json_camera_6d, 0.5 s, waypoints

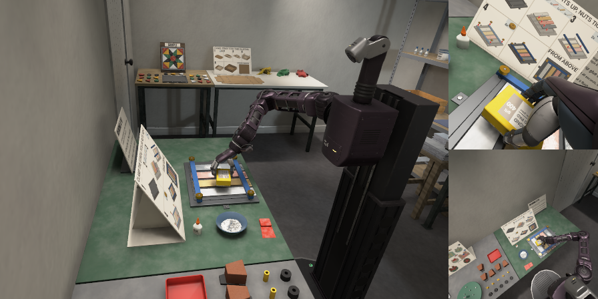R -5 109 1265, -3 95 31, -98 3 -20, 54, tips 14 5 105, 17 73 105, 3 71 105, -11 69 102, -23 68 92. Base. Camera 765, 7 -88 -46
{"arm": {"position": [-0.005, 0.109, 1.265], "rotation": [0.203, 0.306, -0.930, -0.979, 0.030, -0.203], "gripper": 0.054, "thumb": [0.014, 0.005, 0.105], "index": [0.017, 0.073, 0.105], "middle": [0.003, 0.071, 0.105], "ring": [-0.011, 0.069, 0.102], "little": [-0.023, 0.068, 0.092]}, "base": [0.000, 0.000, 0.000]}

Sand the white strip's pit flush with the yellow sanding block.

{"arm": {"position": [-0.005, 0.125, 1.272], "rotation": [0.200, 0.305, -0.931, -0.979, 0.028, -0.201], "gripper": 0.039, "thumb": [0.014, 0.046, 0.094], "index": [0.017, 0.049, 0.102], "middle": [0.003, 0.060, 0.103], "ring": [-0.010, 0.063, 0.102], "little": [-0.023, 0.067, 0.092]}, "base": [0.000, 0.000, 0.000]}
